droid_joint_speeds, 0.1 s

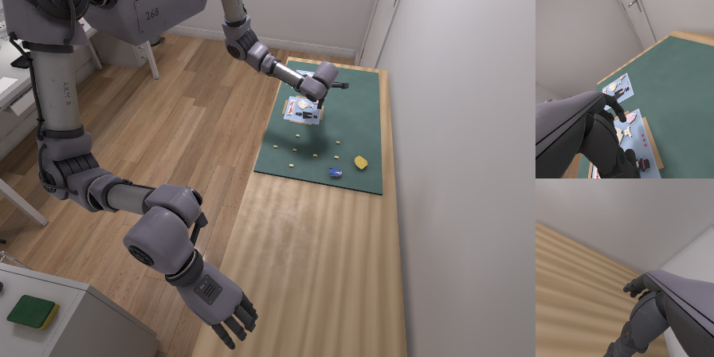R joints 1 26 110 22 -73 9, 486 -386 1040, 0 0 -100, 100 0 0, 96, tips 15 -12 123, 26 105 124, 5 106 125, -16 106 122, -40 102 103. L joints -8 16 88 -16 -100 121, 287 481 887, 0 1 -100, 53 -85 -1, 29, tips 16 -16 110, 24 -77 112, 5 -43 74, -11 -40 66, -27 -38 59. Torso joints 720. Base. Camera 627 -488 1654, -31 53 -79, 84 53 3

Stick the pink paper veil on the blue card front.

[0.00, 0.01, 0.00, 0.01, 0.00, 0.00, 0.00, 0.000, 0.000, 0.000, 0.000, 0.000, 0.000, 0.000, 0.000, 0.000, 0.000, 0.000, 0.000, 0.000, 0.000, 0.000, -0.15, -0.33, -0.09, -0.31, 0.21, 0.12, 0.70, 0.000, -0.016, 0.004, -0.001, 0.006, 0.015, 0.000, 0.000, 0.000, 0.000, 0.000, 0.000, -0.001, 0.004, -0.019, 0.000, 0.000, 0.000, 0.00]
